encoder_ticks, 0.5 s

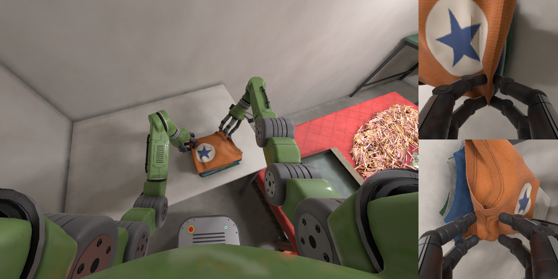R joints 5 42 26 15 90 -146 -70, 557 -114 114, -42 52 -74, -47 58 67, 30, tips 18 -23 146, 18 23 147, -18 22 147, -18 -23 147. L joints -6 3 17 99 149 137 73, 498 71 89, 13 -35 -93, -33 87 -37, 2, tips 19 10 144, 18 -8 144, -18 -7 144, -18 9 144. Torso joints 718. Base. Head -3 58. Camera 104 -4 770, 53 -3 -85, -5 -100 0
2100,2531,2348,2215,3075,382,1250,30,18,-23,146,18,23,147,-18,22,147,-18,-23,147,1982,2080,2239,3173,3743,3604,2881,2,19,10,144,18,-8,144,-18,-7,144,-18,9,144,718,0,0,2048,2014,2707

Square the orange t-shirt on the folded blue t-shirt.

2088,2489,2356,2246,3062,405,1241,30,18,-23,146,18,23,147,-18,23,147,-18,-23,147,1982,2080,2239,3173,3743,3604,2881,0,19,-8,135,18,18,129,-18,18,129,-18,-17,129,718,0,0,2048,2015,2707
